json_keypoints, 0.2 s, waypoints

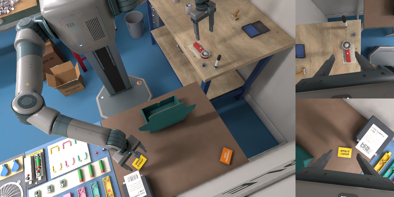R 749 -8 71, 18 11 -98, 50 -87 0, 100. L 259 623 201, 16 14 -98, 13 -98 -12, 84. Base. Camera 945 94 999, -47 7 -88, 36 92 -12
{"right": {"points": [726.8, -21.0, 188.6, 718.7, 44.0, 71.4, 778.5, -60.5, 71.2]}, "left": {"points": [240.7, 606.2, 318.4, 266.3, 571.4, 195.0, 252.5, 673.8, 207.1]}, "base": [0.0, 0.0, 0.000]}

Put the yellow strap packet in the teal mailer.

{"right": {"points": [728.0, -21.7, 146.3, 720.2, 42.0, 28.7, 778.9, -61.4, 29.0]}, "left": {"points": [251.9, 614.1, 271.7, 267.2, 570.6, 149.3, 254.2, 673.7, 155.3]}, "base": [0.4, 0.8, 0.000]}
